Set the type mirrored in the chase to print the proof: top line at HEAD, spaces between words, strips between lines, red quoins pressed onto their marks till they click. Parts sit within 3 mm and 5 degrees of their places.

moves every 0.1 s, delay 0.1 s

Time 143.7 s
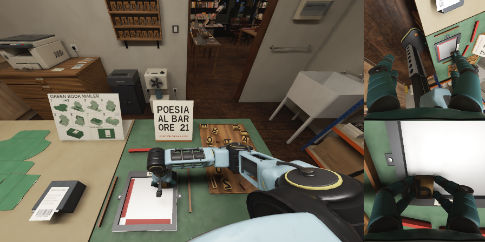C544 R478654301508600500400508499039t519472631i519527631m481527631r481473631e550601305 L379574226536592516528473592112t519566631i519434631m481434631r481566631e396552156

R505494500501500483500e471482512
R510496500e491487510
R515498500e505491508
R517499500e511492508
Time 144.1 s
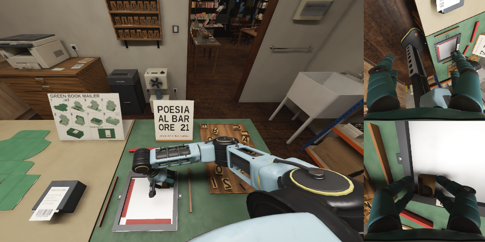C544 R479652301530595500405530500045t519469631i519530630m481531631r481469631e540595309 L379575226536592516528473592112t519566631i519434631m481434631r481566631e397552156

R514499500e509492507
R510500500t500499500e506493506
Re503495504
hold
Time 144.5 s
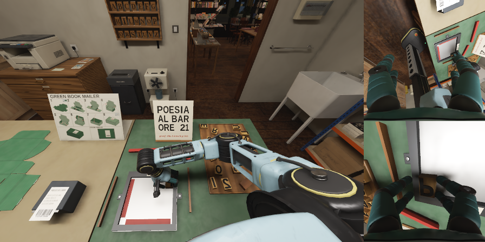C544 R483652301530595501405530500045t519469631i519530630m481531631r481469631e542593311 L379574226536592516528473592112t519566631i519434631m481434631r481566631e396552156

Ri500501500
hold
hold
hold
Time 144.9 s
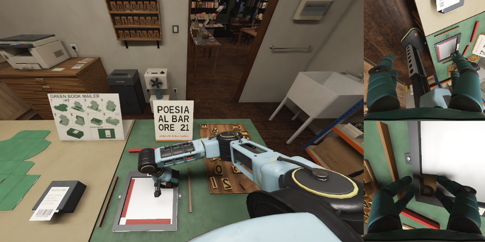C544 R484652302530595500405530500046t519469630i519531630m481531631r481469631e543592312 L379575226536592516528473592112t519566631i519434631m481434631r481566631e397552156

hold
R502499499
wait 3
R499500500
R497498500e495494504
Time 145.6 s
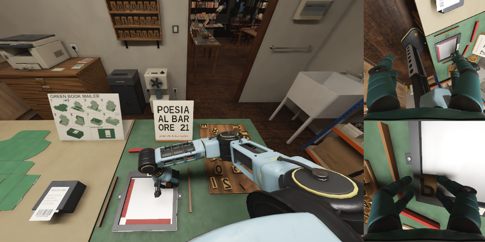C544 R484652301530595500405530500047t519469630i519532630m481532631r481469631e543592312 L379575226536592516528473592112t519566631i519434631m481434631r481566631e396552156

R497489499500500505500e502488509
R499480500500500510500m500499500r500501500e514486511
R509479502500501512500t500504500i500494500m500494499r500506499e529488510
R523483505500502512500t500500501i500500501m500499500r500501500
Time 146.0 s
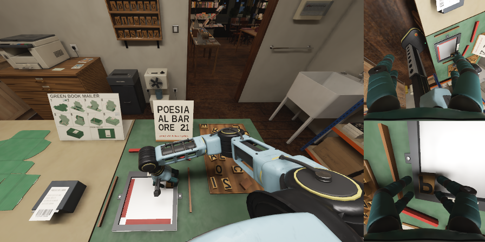C544 R483648301524597500403524500047t519469630i519532630m481531631r481469631e544589314 L379574226536592516528473592112t519566631i519434631m481434631r481566631e397552156

R546488510500503513500t500504500i500494500m500494499r500506499
R567490515500505514500t500499500i500501500m500501500r500498500
R581493519500506514500
R587496520500507511500i500502500r500497501
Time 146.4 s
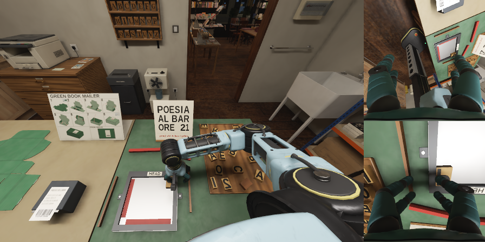C544 R497644305508600500400508504041t519471631i519529631m481528630r481472630e564585315 L379574226536592516528473592112t519566631i519434631m481434631r481566631e397552156

R588500520500507507500
R586503519500507503500
R583505519500507500500
R577507518500506499500
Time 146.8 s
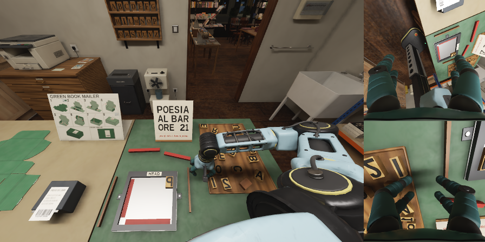C544 R525644312499600500401499511044t519470631i519530631m481529631r481470631e596571304 L379574226536592516528473592112t519566631i519434631m481434631r481566631e396552156

R562507515500505499500
R544506510500504499500
R524503505
R511502502
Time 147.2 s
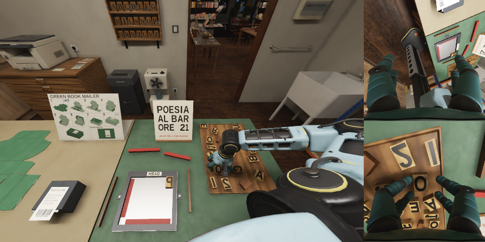C544 R544646317500600500401500517044t519470631i519530631m481530631r481470631e608558292 L379574226536592516528473592112t519566631i519434631m481434631r481566631e396552156

hold
R501500500500500500500
hold
hold
R500507499500498500500
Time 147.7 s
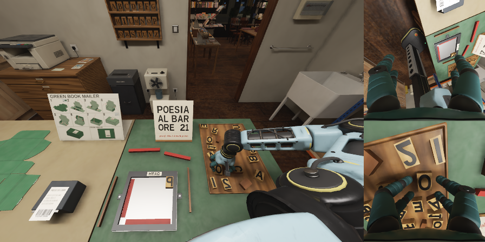C544 R546646317500600500402500518044t519470631i519530631m481530631r481470631e609556291 L379574226536592516528473592112t519566631i519434631m481434631r481566631e396552156

R500514499500497500500
R500518499
R501517499t500505500i500495500m500496500r500505500
R501513499
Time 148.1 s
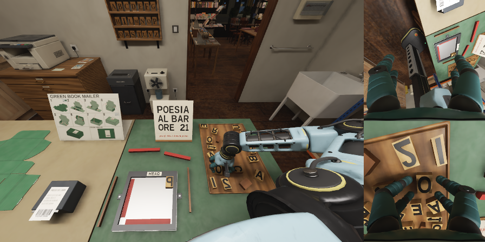C544 R546650317500600500401500515044t519470631i519530631m481530631r481470631e608558292 L379574226536592516528473592112t519566631i519434631m481434631r481566631e396552156

R501509499r500505500
R501505499t500504500i500495500m500496500r500505500
Rt500504500i500495500m500496500r500505500
Rt500499500i500501500m500501500r500502500
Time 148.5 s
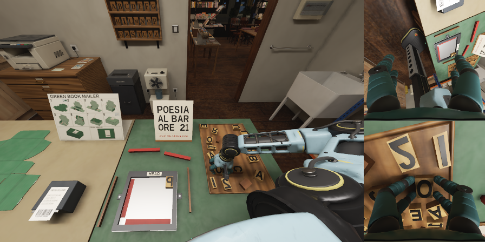C544 R546654317500600500401500515034t519475631i519525631m481526631r481475631e607560293 L379574226536592516528473592112t519566631i519434631m481434631r481566631e396552156

Rt500503499i500495499m500495499r500506498
Rt500507498i500489497m500489497r500511496
Rt500510497i500484495m500484496r500515495
hold
R500500500t500508498
R499500500m500486496
hold
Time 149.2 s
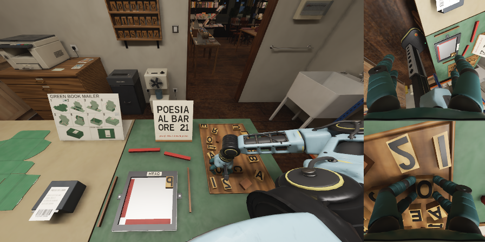C544 R546654317500600500401500515031t519477630i519524631m481524631r481477631e607560293 L379574226536592516528473592112t519566631i519434631m481434631r481566631e396552156

hold
hold
R501494499
R501487499
R501479499
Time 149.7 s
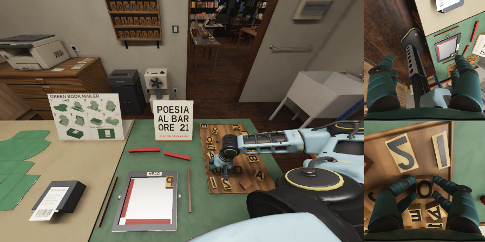C544 R546654317500600500401500515031t519477630i519524631m481524631r481477631e607560293 L379574226536592516528473592112t519566631i519434631m481434631r481566631e396552156

R499475499
R491478498
R480484495500499500500
R458490491500497500500
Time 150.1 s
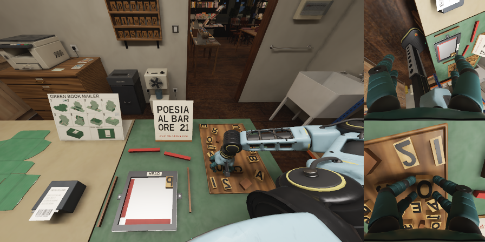C544 R545646317500600500401500515031t519477630i519524631m481524631r481477631e608557291 L379574226536592516528473592112t519566631i519434631m481434631r481566631e396552156

R437492487500496500500e467538535
R422494483500495500500e452547544
R416497482500495500500
R415498481500495501500
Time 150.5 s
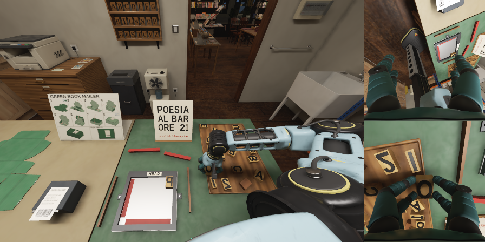C544 R528644313500600500401500511031t519477630i519524631m481524631r481477631e600567301 L379574226535592516528473592112t519566631i519434631m481434631r481566631e396552156

R415499481500495501500
R416500481500495501500
R417503480500495501500
R419506481500495501500
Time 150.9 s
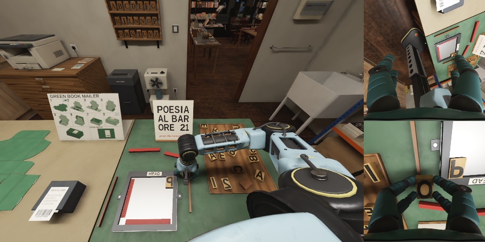C544 R500643307501600500400501506031t519477630i519524631m481524631r481477631e575582313 L379574226535592516528473592112t519566631i519434631m481434631r481566631e396552156

R425507482501496501500
R441507486501497501500e439509498
R459506490
R479504495
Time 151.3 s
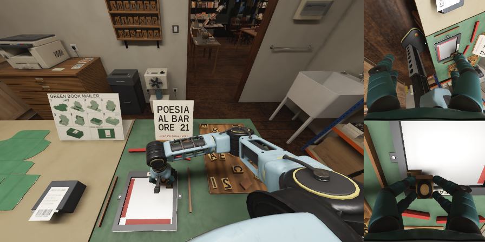C544 R474645302501600500400501501031t519477630i519524631m481524631r481477631e549589314 L379574226536592516528473592112t519566631i519434631m481434631r481566631e397552156

R492502498500499502500
hold
hold
hold
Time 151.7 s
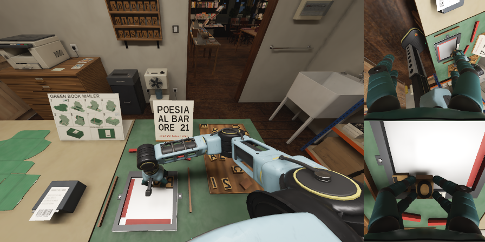C544 R469647300500600500400500500031t519477630i519524631m481524631r481477631e544590314 L379574226536592516528473592112t519566631i519434631m481434631r481566631e396552156

hold
R501507500
R502514500500501500500
R502519500
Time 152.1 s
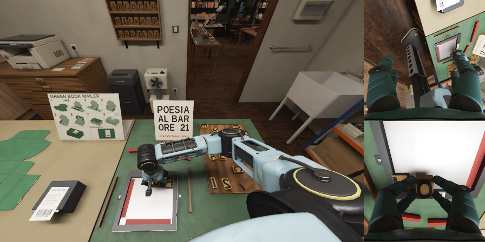C544 R468647301500600500400500499031t519477630i519524631m481524631r481477631e544590314 L379574226536592516528473592112t519566631i519434631m481434631r481566631e396552156

R502518500
R501513501
R501509503t500506499i500489497m500489497r500510497
R501505503t500502499i500496499m500496499r500504499
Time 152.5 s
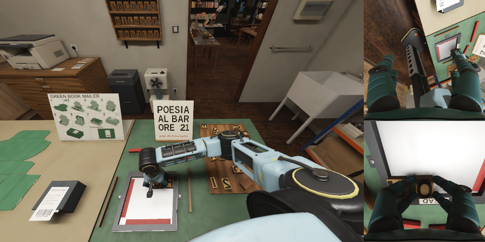C544 R469653301500600500400500500031t519477630i519524631m481524631r481477631e544592312 L379574226536592516528473592112t519566631i519434631m481434631r481566631e396552156

Rt500499500i500501500m500501500r500499500
Rt500498500i500502500m500502500r500498500
R501501501500500498500t500499500r500499500
R500498500500500491500t500498500i500502500m500502500r500498500
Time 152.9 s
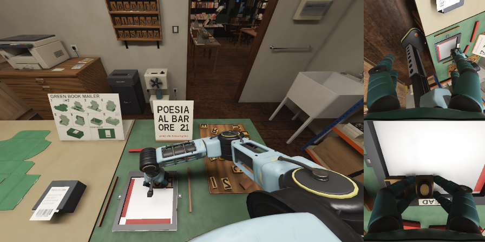C544 R468654302500600500400500500034t519475630i519525631m481526631r481475631e544592313 L379574226536592516528473592112t519566631i519434631m481434631r481566631e396552157

R498495500500499482500t500495500i500505500m500505500r500494500
R498493499500499477500i500505500
R499492499500499476500
R505494499501500483500
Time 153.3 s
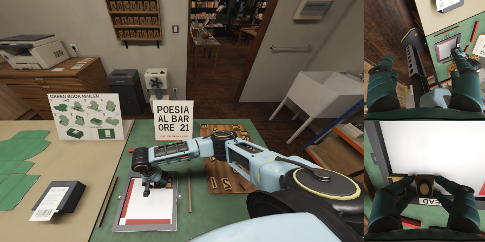C544 R468653302515599500401515500042t519471630i519529631m481530631r481471631e535591311 L379574226536592516528473592112t519566631i519434631m481434631r481566631e396552156

R511496499501500491500
R517499500t500499500r500499500
R518500500
R515500500
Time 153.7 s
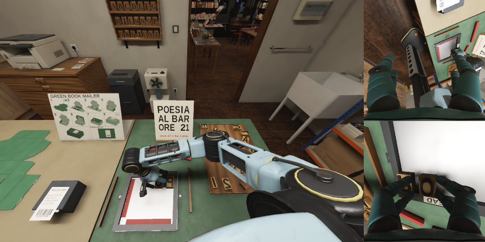C544 R471652302530595500405530500045t519469630i519531631m481531631r481469631e531590311 L380575226536592516528473592112t519566631i519434631m481434631r481566631e397552156

R510500499t500499501
R506500499
hold
R502499500i500501500
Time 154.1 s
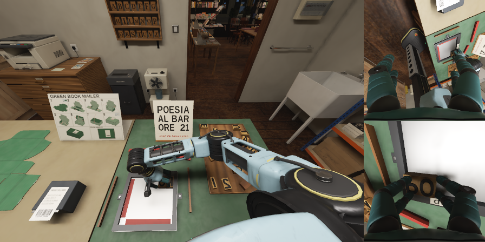C544 R475652302530595500405530500046t519468631i519531631m481531631r481469631e534590311 L379574226536592516528473592112t519566631i519434631m481434631r481566631e396552156

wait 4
R502500500m500500501
hold
hold
hold
R499499499m500499500
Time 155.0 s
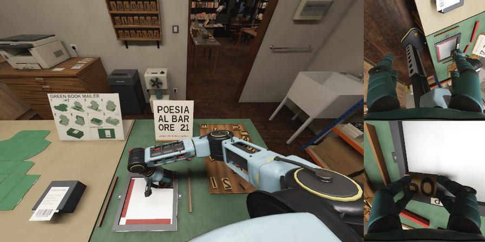C544 R475652302530595500405530500048t519468631i519532631m481532632r481469631e534590312 L379574226536592516528473592112t519566631i519434631m481434631r481566631e397552156

R497497499500500501500
R497489499500500505500
R499480500500501510500t500505500i500496501m500495500r500504501
R506479502501506512500t500504500i500495500m500494499r500505500
